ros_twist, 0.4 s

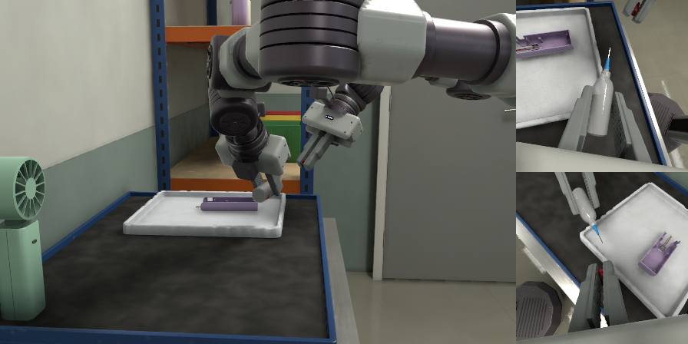R 546 202 110, 5 70 -71, 95 19 26, 6. L 519 308 89, 33 -61 -72, -92 -39 -10, 26. Camera -181 924 308, 75 -63 -20, -64 -76 0

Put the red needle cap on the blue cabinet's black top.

right_twist: {linear: {x: -0.093, y: 0.172, z: -0.011}, angular: {x: 0.01, y: 0.30, z: -0.55}}
right_gripper: {position: 0.000}
left_twist: {linear: {x: -0.026, y: 0.177, z: -0.039}, angular: {x: -0.06, y: 0.15, z: 0.67}}
left_gripper: {position: 0.000}
